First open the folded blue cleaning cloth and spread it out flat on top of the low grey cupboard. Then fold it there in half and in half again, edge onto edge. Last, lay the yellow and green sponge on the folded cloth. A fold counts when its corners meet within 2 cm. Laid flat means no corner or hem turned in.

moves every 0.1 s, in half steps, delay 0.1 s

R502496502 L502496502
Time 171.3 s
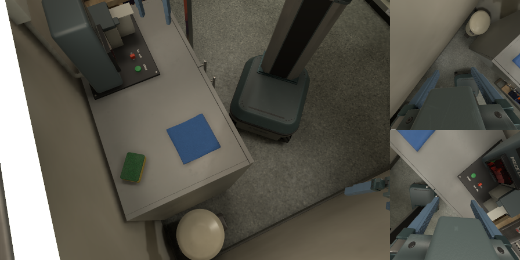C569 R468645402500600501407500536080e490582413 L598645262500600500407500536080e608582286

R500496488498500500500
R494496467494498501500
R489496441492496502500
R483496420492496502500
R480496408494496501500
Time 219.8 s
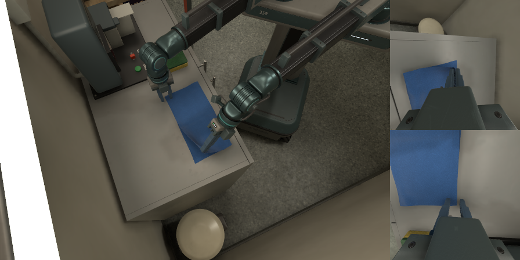C569 R470707364502600501407502463023e488645380 L504696307455581463425443466002e553645345

hold
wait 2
R504498501498500500496
R506498501498500500489
R509498502
R511498504498500502486
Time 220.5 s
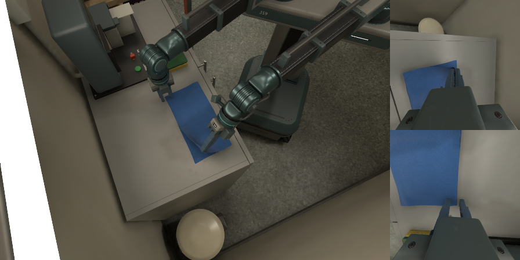C569 R471707364502600501407503463006e488645379 L505696307455581463425443466002e553645345

R507498503
R507498503498500500495
R509498504
R507498503
R507498503498500502500 L502498500
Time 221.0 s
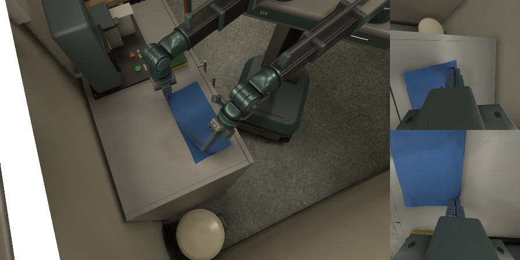C569 R472707365502600501407502463001e490645380 L504696307455581463425443466002e553645345

R506498501496500503500
R506498501492500510500
R504496501485500517500 L500498500
R507492503478500525500
R507486503475500529500
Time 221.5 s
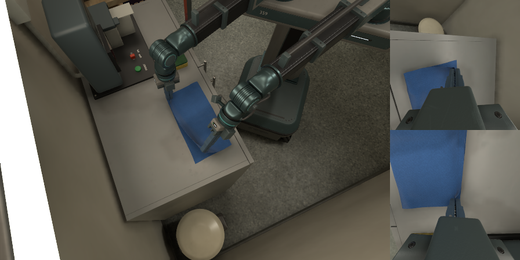C569 R473707365487599490408484464001e498645386 L504696307455581463425443466002e553645345

R509478504475500531500
R511470504475500531500
R513462506473500532500
R516454507472500532500
R516456509477500529500
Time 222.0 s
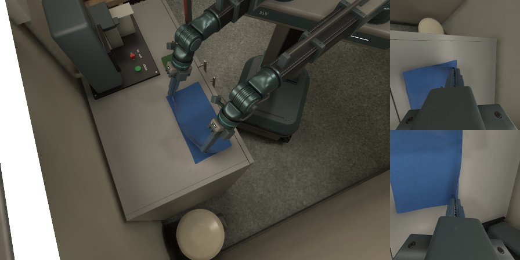C569 R476699366460586468418451471001e517645402 L504696307455581463425443466002e553645345

R514462508482500522500
R507476503490500512500
hold
R502496500
hold
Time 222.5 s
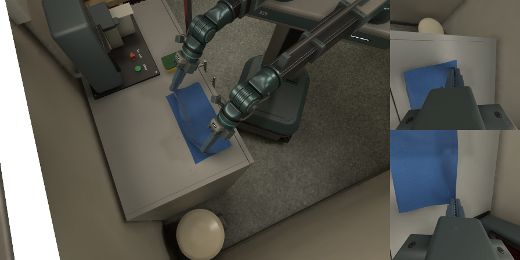C569 R477695366454581463422443474001e524645407 L504696307455581463425443466002e553645345

hold
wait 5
R496482501498502513500 L496482501496502511500
R490466502499504527500 L490466502492506522500
R488452500504508540500 L486450503488508531500
R484440499509510547500 L480436502487508539500
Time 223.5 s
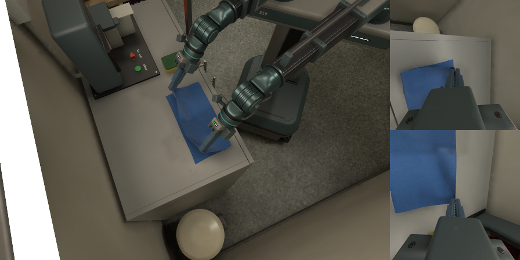C569 R475690366440572465432431476001e530645406 L502690307443572461433431472002e558645347

R482432499514512550500 L478430500490510541500
R480428500520514549500 L476428501494512542500
R477426496519516547500 L475424499496512544500
R474420493515514546500 L475420497500514545500
R472410491505508546500 L472414493505516546500
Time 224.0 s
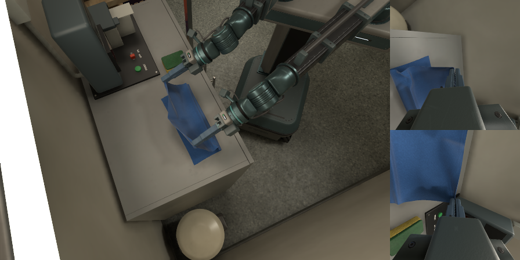C569 R469674365413546482460413471001e538645396 L496674307418546465458411481002e566645344

R470404492499504545500 L468406490507518549500
R469404490494502544500 L467402486510518551500
R465404486494500542500 L465402486511520549500
R458412484495500540500 L460410483508516543500
R454422482495500536500 L454420482503510536500
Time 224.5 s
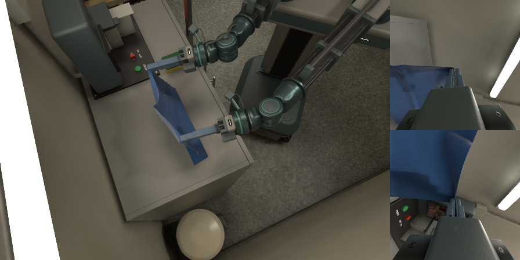C569 R460650362402508485496404474001e535645391 L486650302402508481496403476002e565645331

R450432481495500529500 L450430481500506531500
R448440482495500525500 L448440482497502527500
R449456479498500519500 L448456482498500519500
R451472479498500511500 L450472481498500511500
R453484478499500506500 L453484478499500506500
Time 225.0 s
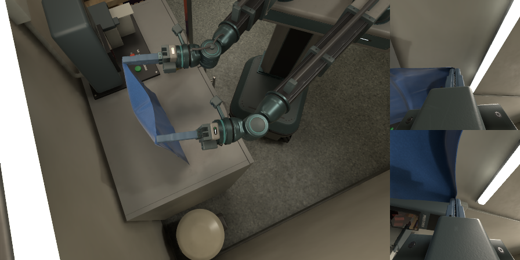C569 R444636355402485485518404477001e521645384 L471636296402485485518404477002e551645323

R453490480 L453488478
R453492480 L453490480
R455492480498500502500 L456492482500500502500
R464492484 L464492484
R473494489 L473494489
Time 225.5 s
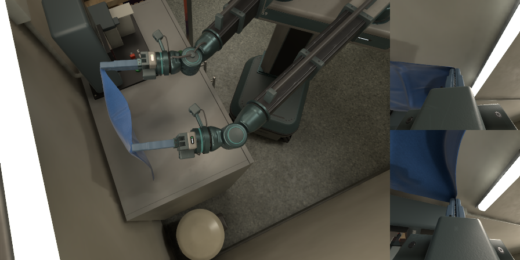C569 R433635349403483485520405478001e509645377 L459635291403483485520405477002e538645317

R487494496 L487492494
R498494500
R504494501 L504494501
hold
hold
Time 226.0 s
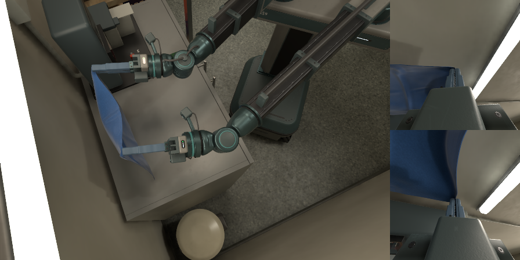C569 R430635348403483485520405478001e507645376 L456635289403483485520405477002e536645316

hold
hold
hold
hold
hold
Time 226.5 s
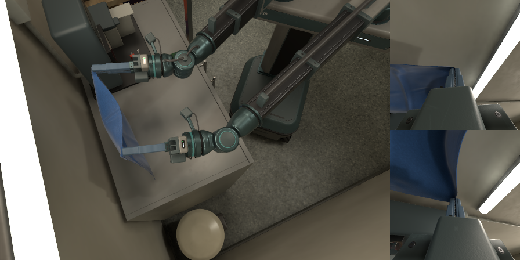C569 R430635348403483485520405478001e508645376 L456635289403483485520405477002e536645316

hold
R518512509503500493500 L518512509500500492500
R534532516503500483500 L534532516503500483500
R553550522503500475500 L553550522503500475500
R562564527504500469500 L562564527504500469500
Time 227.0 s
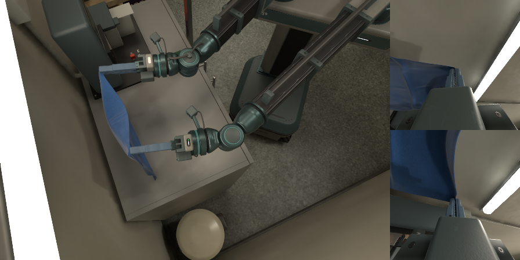C569 R436642351401494485509403476001e514645379 L462642292401494485509403476002e543645319

R569570531506500466500 L569570531506500466500
R571572531505498464500 L572572533505500464500
R574572533505500464500 L574572533505500464500
R574572533505500464500 L573572531505500464500
R574572533507500464500 L574572533507500464500
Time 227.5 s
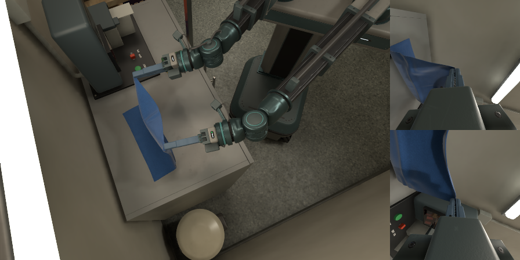C569 R457663361405529485476407471001e530645389 L483663301406529485476408470002e559645328

R574572533507500464500 L574572533507500464500
R574572533505500462500 L574572533505500462500
R572570533505500462500 L574570533505502462500
R574572533507500460500 L574570535507502460500
R574572533508500458500 L574572533506500458500
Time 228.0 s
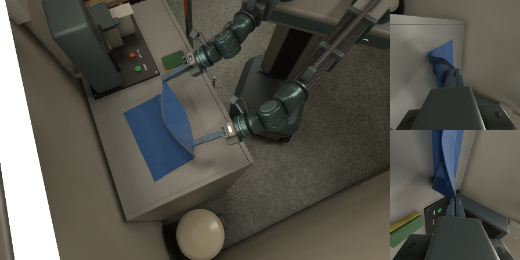C569 R477683369421561488446423465001e540645397 L503683310421561488446423466002e570645335

R574572533508500456500 L574572533507500454500
R574568535507500452500 L574570535507500452500
R574564533507500452500 L572562535507500452500
R569554531507500454510 L569554531507500454510
R551538523505500464509 L551538523505500464509
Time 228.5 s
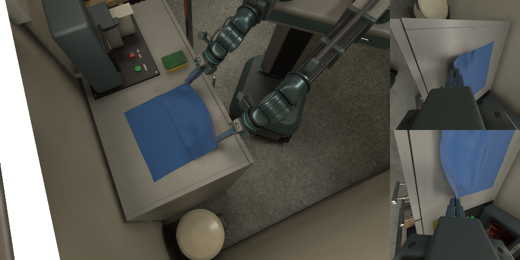C569 R496700377453588492420454461001e540645402 L522700318453588493420454461002e570645340

R531524514503500475521 L531522514503500475521
R516512507505500485500 L516512507505500485500
R505506503508502490522 L505506503508502490520
R500506500513502491500 L500506500513504491500
R500506500517504491521 L500506500517504491521
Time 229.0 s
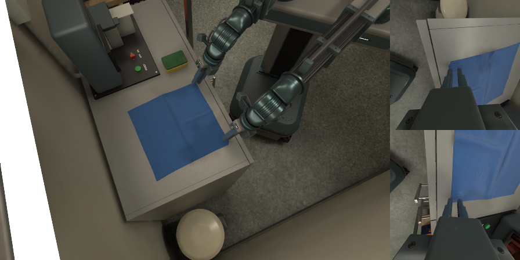C569 R498704378465594500414468459011e536645399 L525704320465594501414468460032e566645338

R500508502521504484500 L500508502521504484500
R503508504526504475517 L502508502524504475500
R505508503521504470500 L505508503521504470500
R511506506512504469500 L511506506514504469500
R525502512506502478500 L525500512506502477500
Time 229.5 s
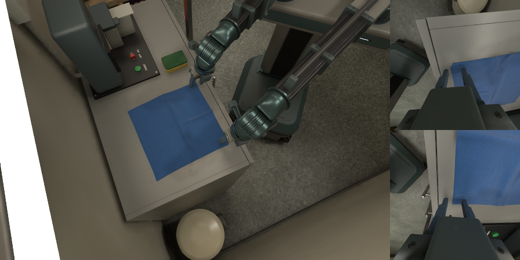C569 R499706379487598517409495459034e524645388 L526706320487598517409495459033e553645327

R534496516504502489500 L534496516504500489500
R536492516508500498500 L536492518508500500500
R527488511516500507500 L527488513516502507500
R515478503527498513500 L516478507527502513500
R503468493536494518500 L506468501534504520500
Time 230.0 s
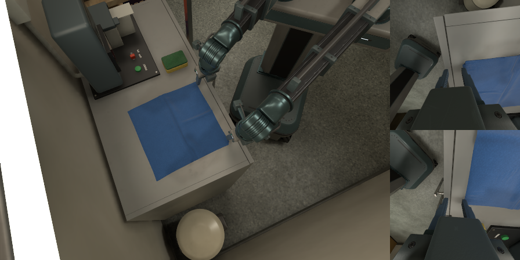C569 R506703382484593533409500458034e529645384 L533703323485593533408499460033e559645323

R486466468532486516500 L498466498526512528500
R471472446523476514500 L493470497511520535500
R462476432516466509500 L489476496497526539500
R459482422512460508500 L487480496488528541500
R455484417508460509500 L487484494481528540500
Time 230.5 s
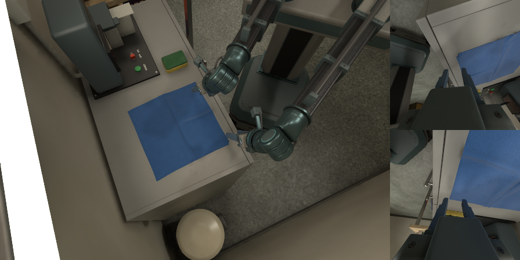C569 R497697364464584541425500434034e531645362 L530697322464584541407469481033e568645315

R458484419508460509500 L487484494477526539500
R458484419506460509500 L487484494473526538500
R458484419506460509497 L489484496468524535500
R458484420503460507497 L489486496464522533500
R461486422503460507500 L489486496461522530500
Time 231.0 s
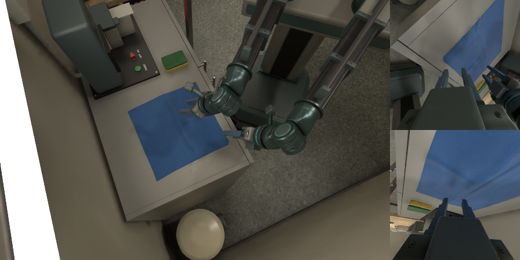C569 R485694342445578529454500411034e531645347 L526694320445578528422439516033e576645321

R465490423501462504497 L493490495460522524500
R467496423498462500500 L497496494456522517500
R471502422497462496500 L499502494453522509500
R475504421499460494500 L503506495452522503500
R476506419499460494500 L505508495453522499500
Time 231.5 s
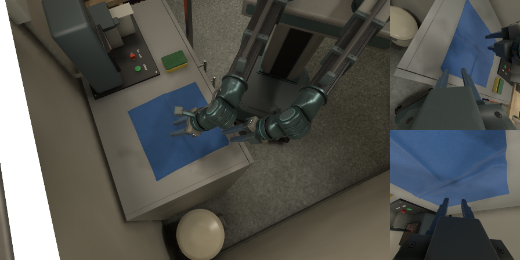C569 R476695320440580507489501401031e526645338 L526695318440580507437447557033e580645332

R474506419498460492500 L505506495452524495500
R474506419498460492500 L503508495454526493500
R474506419498460492500 L503508495455526488500
R474506419500460492500 L505508495458526484500
R475506421500462492500 L505506495460524483500
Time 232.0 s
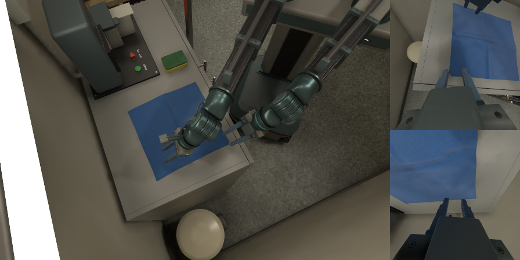C569 R469698297448584486527500404031e515645329 L526698317448584487451484586033e577645342

R479504435501468494500 L505504495468520484500
R485500452501476496500 L504502499477516486500
R493498475500486498500 L502500500488510492500
hold
hold
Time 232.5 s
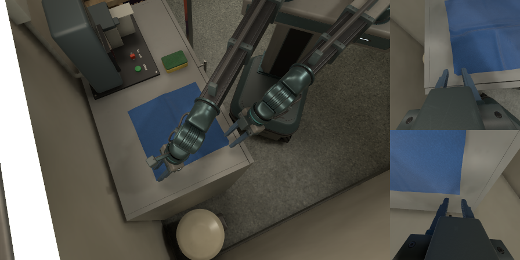C569 R465699288453586479541500409031e507645323 L527699316453586479460500592033e574645346

L502496502
hold
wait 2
R504498497493498493500 L499498504500488498493
R503502495487494484500 L496500509502474498480
R501504494483490477500 L492500514501462496500
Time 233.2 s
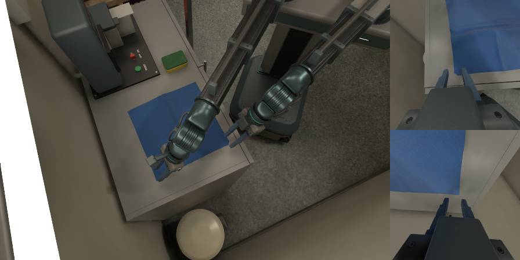C569 R466699288456587475542495409031e505645325 L526699316455586477454500589033e572645349

R502504491480488471500 L492502514501452494468
R504504489484488470500 L493508516506452491500
R504502491489490474500 L492514514512458489500
R503500493494494481500 L495522507521472482500
R502498498498496490500 L499528504532488474500
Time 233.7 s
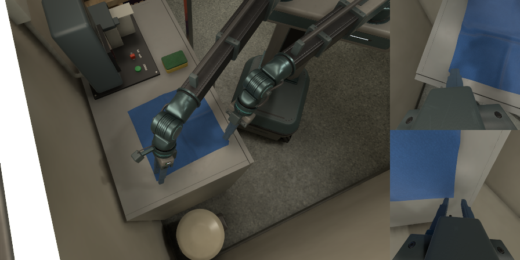C569 R466701285482590460546472416031e492645330 L524702320475592469423501564000e559645353

L502526502537496468500
R502496502 L502516502537498468500
L502506502528498476500
L504500501517500484500
L506498501
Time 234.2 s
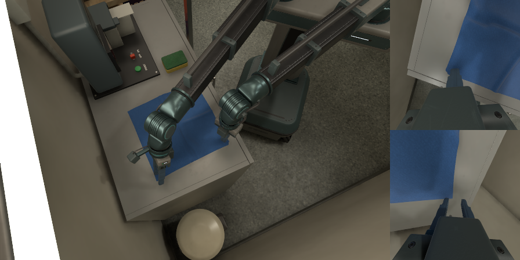C569 R466702285485590460546471416031e491645330 L524707320500600496421502561000e543645337

L506498499502500498510
L507496497500500500508
L507498497500500500515
L507498497
L507498497498500502513
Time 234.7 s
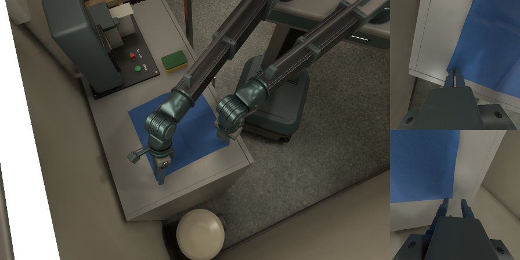C569 R466702285484590460546471416031e491645330 L525707319503600499421503562010e544645336

L507498497
L507498497500500500516
L507498497
L507498495498500500507
L507498495498500500500
